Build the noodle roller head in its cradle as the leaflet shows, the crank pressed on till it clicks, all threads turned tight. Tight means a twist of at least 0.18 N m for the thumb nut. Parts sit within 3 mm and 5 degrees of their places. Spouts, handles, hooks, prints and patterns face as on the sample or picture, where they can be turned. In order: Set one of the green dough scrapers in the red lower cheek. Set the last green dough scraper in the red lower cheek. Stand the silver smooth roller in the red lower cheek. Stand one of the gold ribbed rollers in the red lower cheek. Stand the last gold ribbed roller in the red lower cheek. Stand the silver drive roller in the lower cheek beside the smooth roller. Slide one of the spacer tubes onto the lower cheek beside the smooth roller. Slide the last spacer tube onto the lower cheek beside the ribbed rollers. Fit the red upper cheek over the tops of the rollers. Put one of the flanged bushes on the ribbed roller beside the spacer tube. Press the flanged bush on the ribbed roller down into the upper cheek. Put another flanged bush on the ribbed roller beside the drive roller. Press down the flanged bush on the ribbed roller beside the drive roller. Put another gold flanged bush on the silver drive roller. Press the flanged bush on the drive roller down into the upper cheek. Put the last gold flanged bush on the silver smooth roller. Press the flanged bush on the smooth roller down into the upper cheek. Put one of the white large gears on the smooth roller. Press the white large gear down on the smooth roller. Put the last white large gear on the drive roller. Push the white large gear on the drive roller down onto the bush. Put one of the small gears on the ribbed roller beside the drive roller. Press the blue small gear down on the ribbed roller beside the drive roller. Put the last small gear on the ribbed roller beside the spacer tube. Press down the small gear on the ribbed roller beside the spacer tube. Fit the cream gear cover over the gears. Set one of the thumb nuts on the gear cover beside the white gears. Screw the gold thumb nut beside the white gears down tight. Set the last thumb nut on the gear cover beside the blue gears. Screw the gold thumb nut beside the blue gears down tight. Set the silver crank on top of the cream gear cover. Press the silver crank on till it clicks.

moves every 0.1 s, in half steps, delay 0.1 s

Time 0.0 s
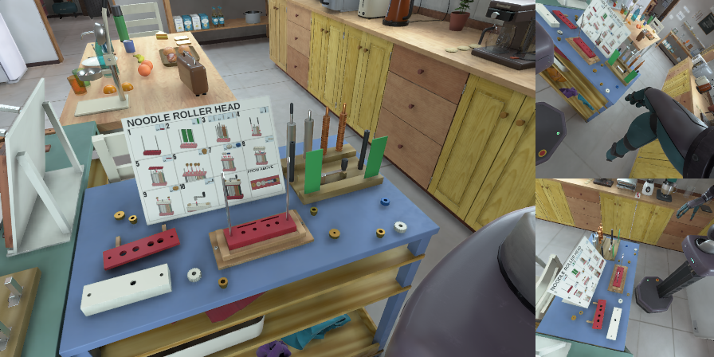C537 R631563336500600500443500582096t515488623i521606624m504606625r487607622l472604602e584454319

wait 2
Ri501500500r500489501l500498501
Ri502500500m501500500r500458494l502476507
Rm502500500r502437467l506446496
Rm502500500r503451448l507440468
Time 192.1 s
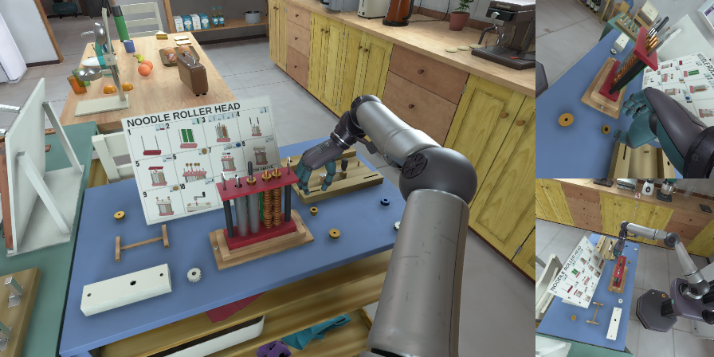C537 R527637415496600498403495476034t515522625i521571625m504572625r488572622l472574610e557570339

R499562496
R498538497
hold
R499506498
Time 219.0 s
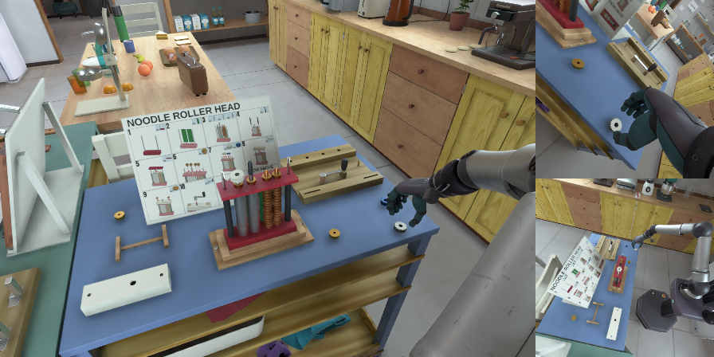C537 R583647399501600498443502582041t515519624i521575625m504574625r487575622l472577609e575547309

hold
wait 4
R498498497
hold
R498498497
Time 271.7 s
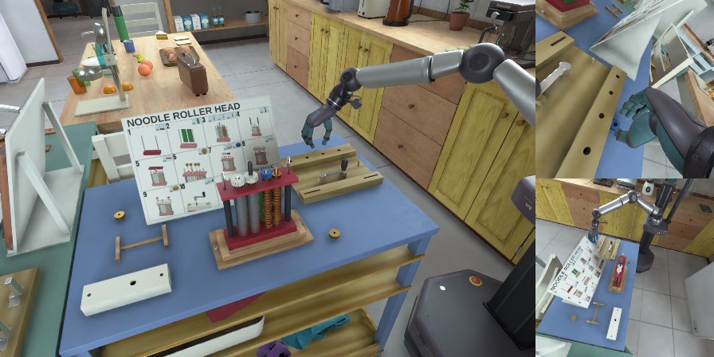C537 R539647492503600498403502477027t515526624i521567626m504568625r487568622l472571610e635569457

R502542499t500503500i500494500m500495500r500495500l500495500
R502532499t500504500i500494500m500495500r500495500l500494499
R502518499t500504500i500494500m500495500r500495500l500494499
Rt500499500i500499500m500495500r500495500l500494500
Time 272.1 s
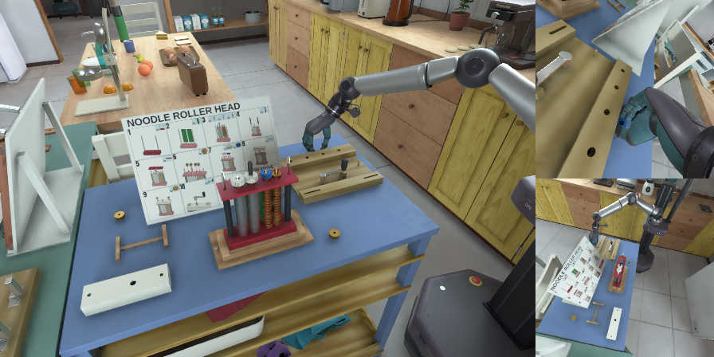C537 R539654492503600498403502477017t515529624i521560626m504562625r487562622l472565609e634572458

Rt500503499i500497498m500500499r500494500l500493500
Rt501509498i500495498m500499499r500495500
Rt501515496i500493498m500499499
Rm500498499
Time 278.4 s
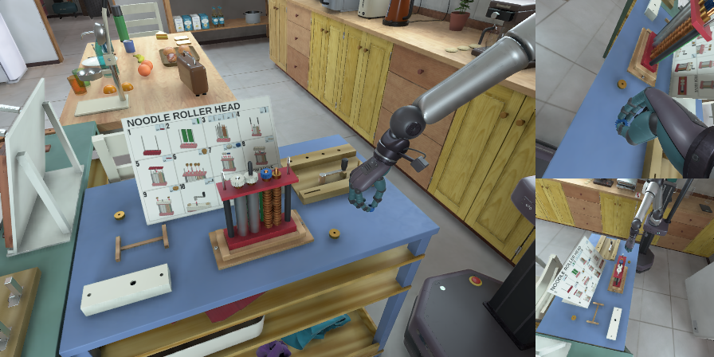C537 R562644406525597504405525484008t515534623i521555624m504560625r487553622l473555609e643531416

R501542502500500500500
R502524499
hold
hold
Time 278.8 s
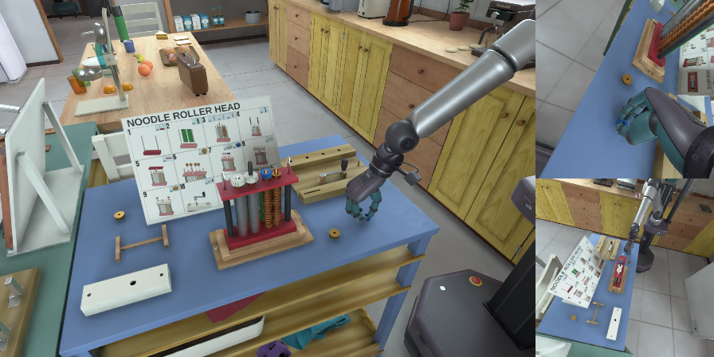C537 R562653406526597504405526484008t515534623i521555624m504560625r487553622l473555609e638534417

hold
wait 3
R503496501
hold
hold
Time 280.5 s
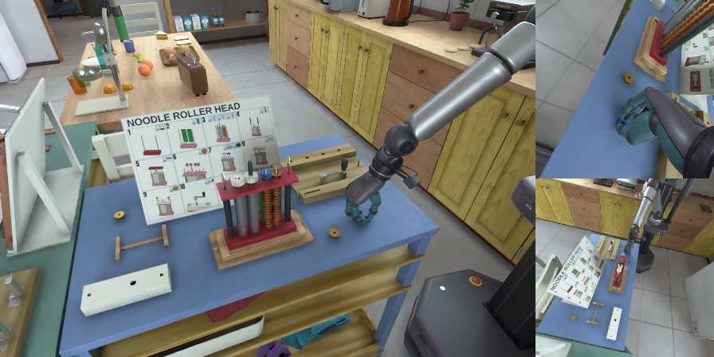C537 R562654406525597504405526484008t515534623i521555624m504560625r487553622l473555609e637535417

R502498499t501508498i499496499m500498499r500501500l500501501
R502496499t501500500i500504501m500504500r500508501l499508501
Rt500491501i500513501m500510500r500511500l499512501
R501494502t500488501i500515500m500511500r500515500l500515500
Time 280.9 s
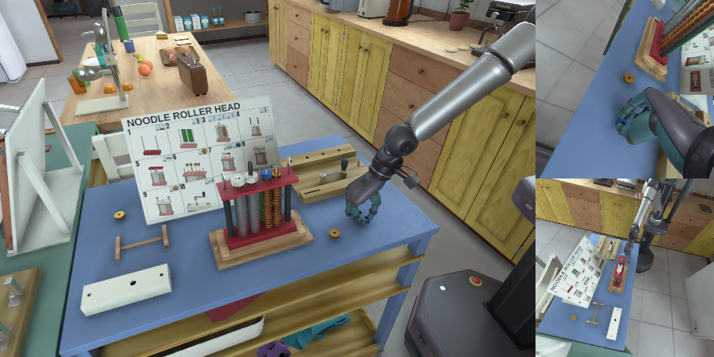C537 R562654406525597504405526484009t515534623i521556625m504560625r487555622l472558610e637535417

R504490502499500506500t500489501i500512500r500512499
R504486502498500511500l501507499
R508482505498500518500i500502500r500503500
R509484503498500525500
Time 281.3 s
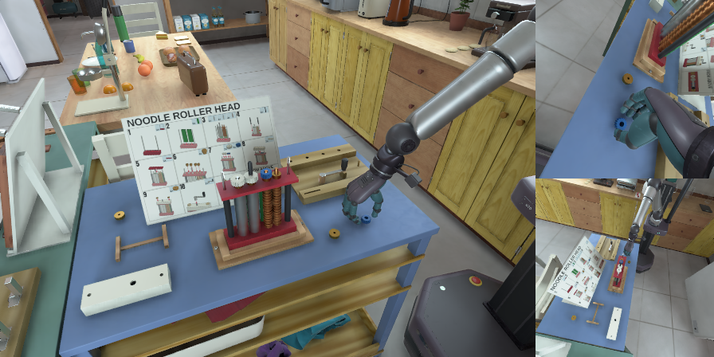C537 R562653406523597504404523484034t515523624i521571625m504571625r487571621l472573610e639534418

R510486505497500528500
R509490503496500527500
R508492505497500521500
R504494502498500516500
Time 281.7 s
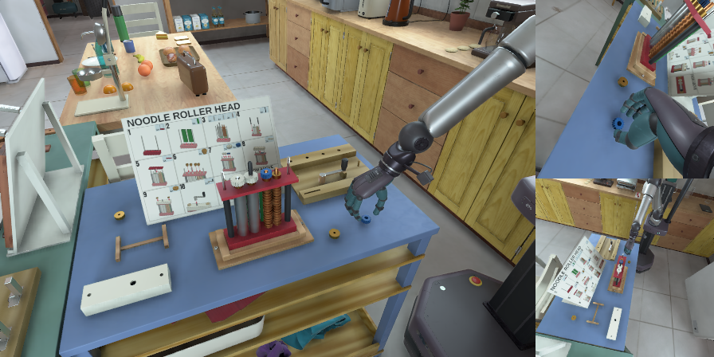C537 R563651407509600502402509483035t515522624i521572625m504571625r487572622l473574609e644532420

R504496502498500508500
R503498501
hold
hold
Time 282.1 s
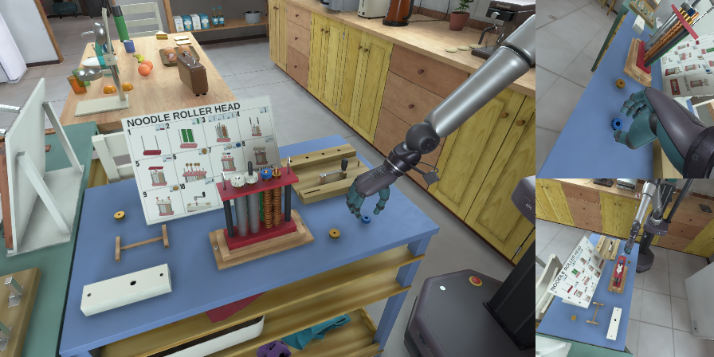C537 R563650407502600501401502483035t515522624i521572625m504571625r487572622l473574609e646532423

hold
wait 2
R502510499t500506500i500496500m500496500r500495500l500495500
R504520499
R504528499t500505500i500496500m500496500r500495500l500495500
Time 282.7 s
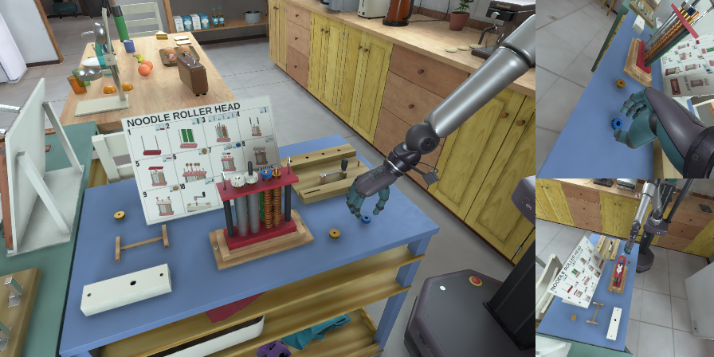C537 R563651407502600500401502483030t515525624i521570625m504569625r487569622l473571609e646532423

R503526501t500504500i500496500m500496500r500495500l500495500
R503518501t500504500i500496500m500496500r500495500l500495500
Rt500504500i500496500m500496500r500495500l500495500
Rt500504500i500496500m500496500r500495500l500495500
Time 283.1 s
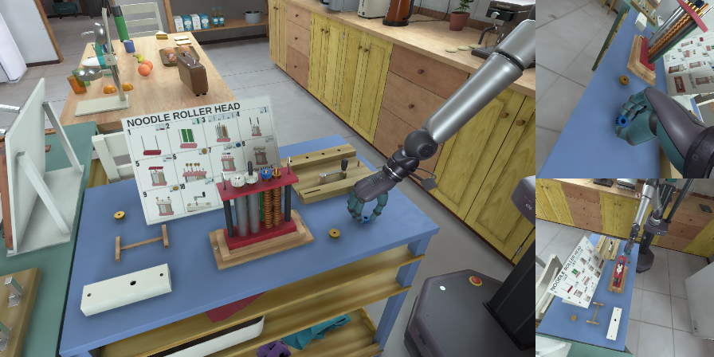C537 R563655407502600500401502483020t515530624i521565625m504564625r487563622l473565609e643534424

Rt500499500i500496500m500501500r500495500l500495500
Rt500503499i500499500m501500500r500498500l500498500
Rt500508498i500498499m501499500
Rt501510498
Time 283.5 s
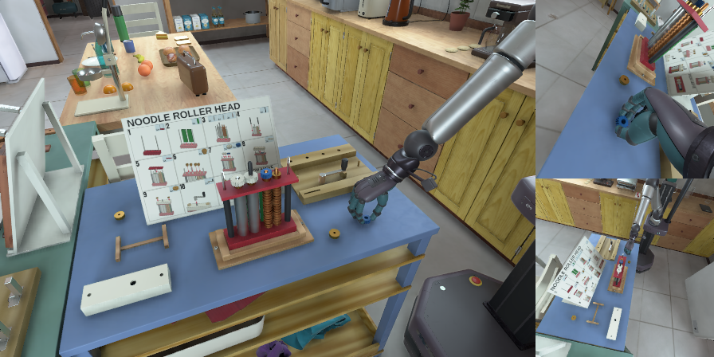C537 R563655407502600500401502483018t515530624i521563626m504564625r487558622l473560609e643534424

Rt500507498
Ri500497499m500497499
hold
R502492499t500507498i499495499m500496498l500499500
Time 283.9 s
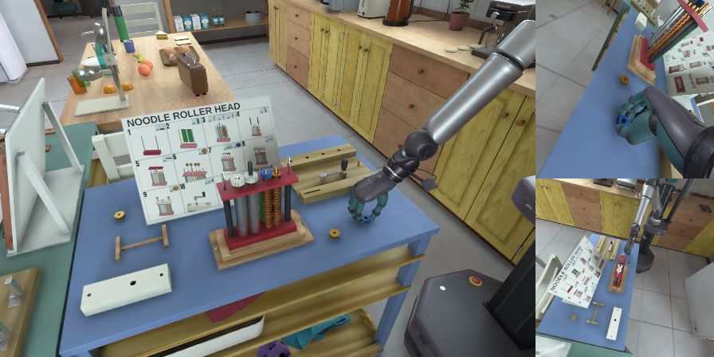C537 R563655407502600500401502483017t515532624i521564625m504564626r487559622l473561609e643534424

R502476499
R506452494
R515426486501496502500
R524406475500494500500
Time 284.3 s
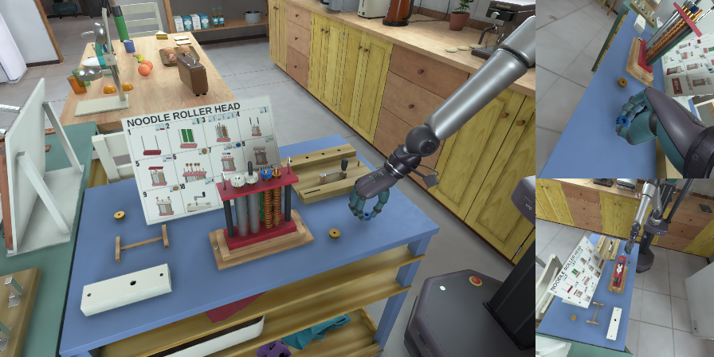C537 R563651407502600500401502483017t515532624i521563625m504564625r487559622l473560609e645532423

R532394465500490500500
R538388459500488500500i500496499m500497499
R543386455500488500500
R546386453500488500500t501509498i500495499m500496499
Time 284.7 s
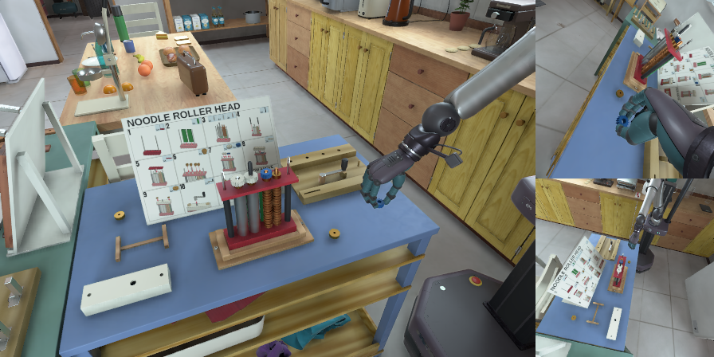C537 R568633401502600501402502478017t515532624i521563625m504564625r487559622l473560609e658525420

R545386452499488498500t501510498
R543390453499486498500t501510497i500494498
R541394454499486498500t501511497i500493498m500495498r500499500
R538406459499488498500
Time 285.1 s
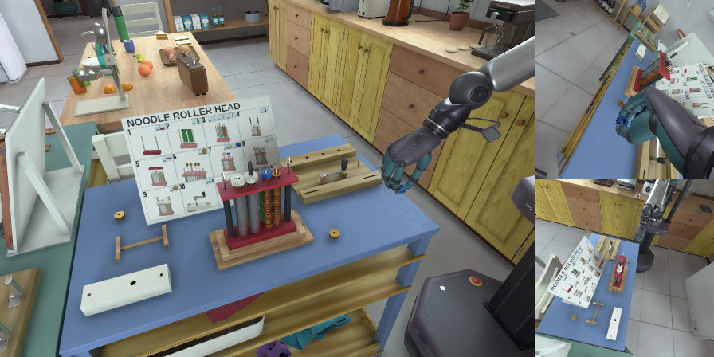C537 R575615393502600501404502471016t516533624i521563625m504564625r487559622l473560609e675519412

R534420464499490498500
R526438471500492500500
R519460478
R513478487498496501500t500508498i499495499
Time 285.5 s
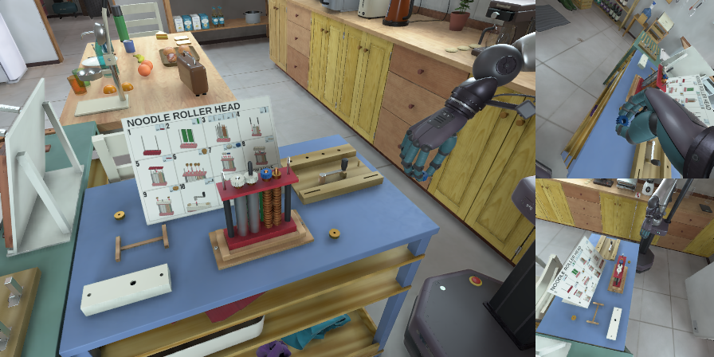C537 R581602387502600501406502466016t516533624i521562625m504564625r487558622l473560609e686517397

R508490495t500507498i499496499m501496499
R504496499
hold
hold
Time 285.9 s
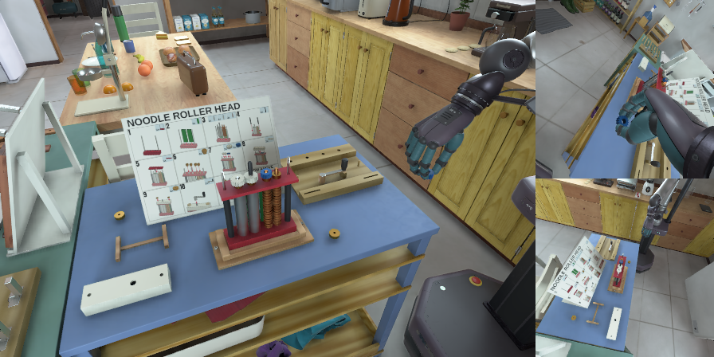C537 R582600386502600501406502465016t516532624i521563626m504564625r487558622l473560609e688517392

hold
hold
R501500502
R502500503
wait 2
R501500502
hold
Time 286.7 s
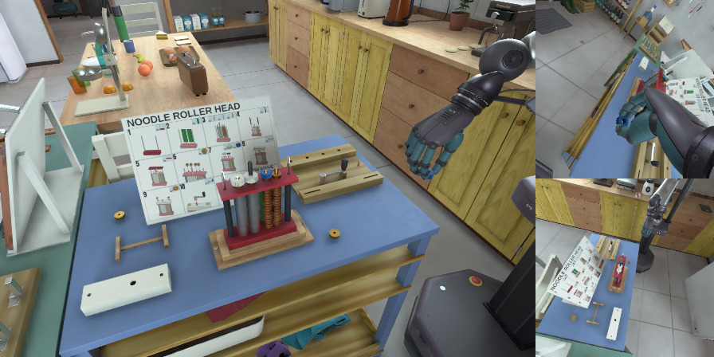C537 R582600386502600500406502465016t516532624i521563626m504564625r487558622l473560609e688517392

hold
R501494502
R501482502e499482498
R501462502e499464498
R501446502e499448498
R501438502e501444497
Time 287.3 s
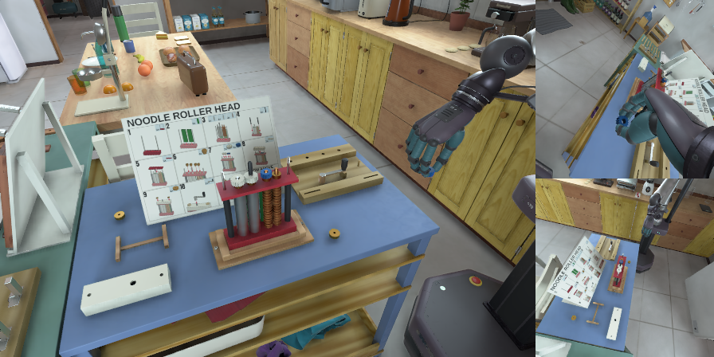C537 R582598386502600501406502465016t516532624i521563626m504564625r487558622l473560609e688515392

R501438502e501444497
R501446502e498444501
R501462502e497454507
hold
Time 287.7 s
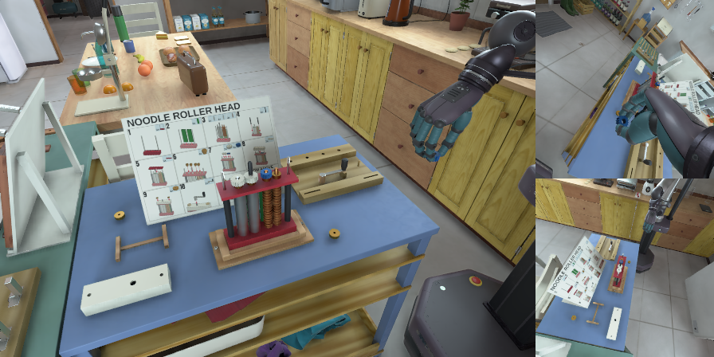C537 R582588386502600501406502465016t516532624i521563626m504564625r487558622l473560609e688505392

hold
hold
hold
B501501499
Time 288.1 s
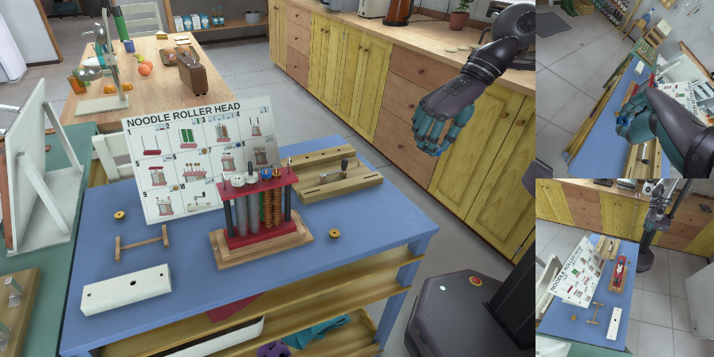C537 R582585386502600500406502465016t516532624i521563626m504564625r487558622l473560609e688502393

B502504496
B504509491
B507514486
B509519482
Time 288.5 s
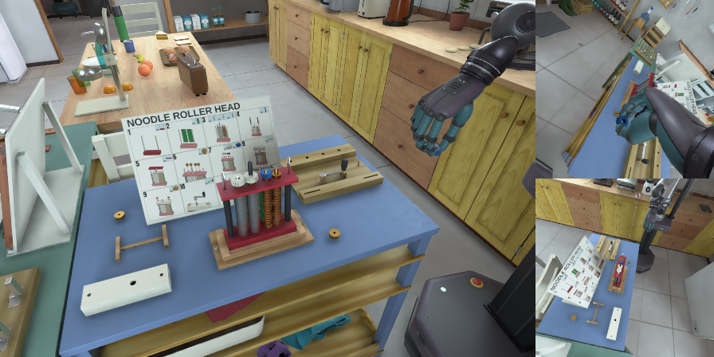C537 R581585386502600500406502466016t516532624i521563626m504564625r487558622l473560609e687502391

B511524477
B514528473
B516532469
B518535465
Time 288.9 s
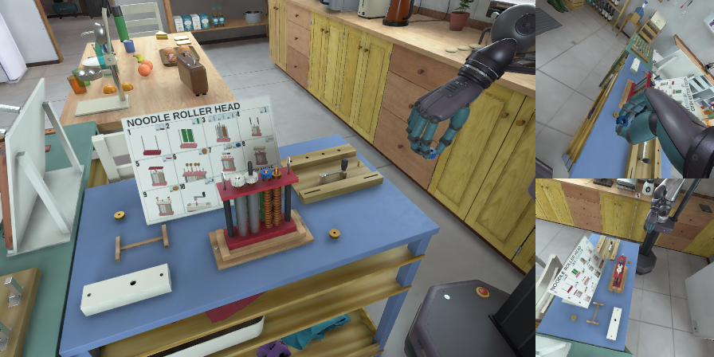C537 R577585383502600500404502473016t516532624i521563626m504564625r487558622l473560609e684502381

B520539460
B523543456
B525547453
B527550450
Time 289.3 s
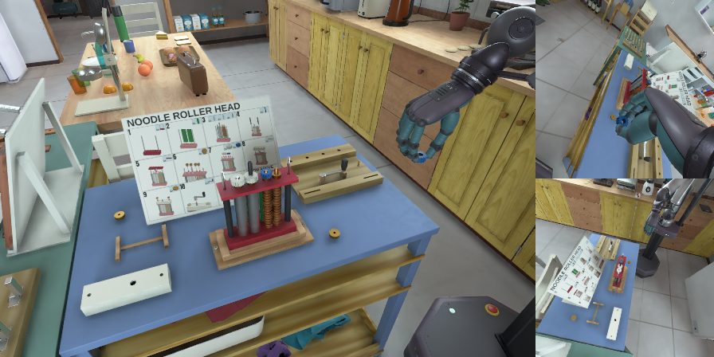C537 R571585380502600500401502485016t516532624i521563626m504564625r487558622l473560609e677502366

B528553447
B529555444
B531558442
B533560440
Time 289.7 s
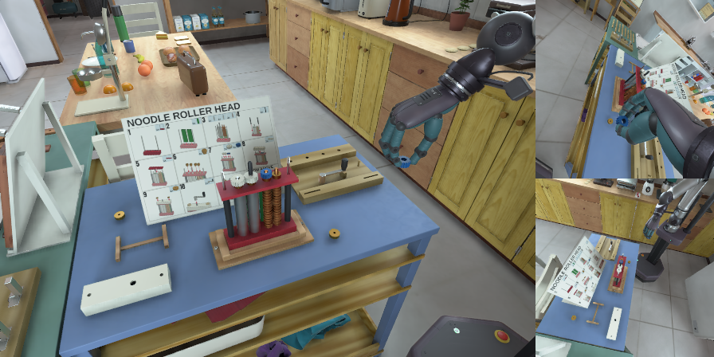C537 R561585376502600500400502501016t516532624i521563626m504564625r487558622l473560609e664502346

R500500500 B534562437
B534563435
B535564435
B536565434
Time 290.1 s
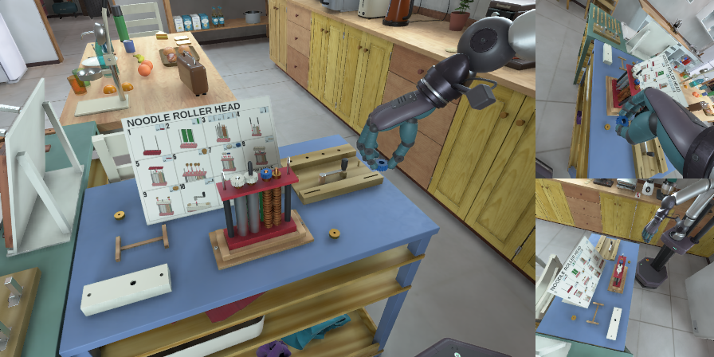C537 R549585374502600500402502520016t516532624i521563626m504564625r487558622l473560609e645502325

B536566433
B536567432
B536567433
B537566433
